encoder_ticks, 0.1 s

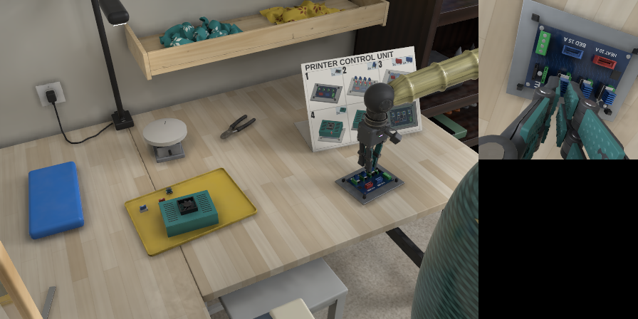R joints 126 71 43 129 90 73 -113, 548 -356 59, 1 0 -100, 22 98 0, 8. Torso joints 548. Camera 22 687 958, 57 -54 -62, -70 -71 -4
3480,2853,2538,3518,3076,2876,757,8,548

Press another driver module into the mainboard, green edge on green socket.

3476,2852,2536,3515,3076,2872,754,0,548
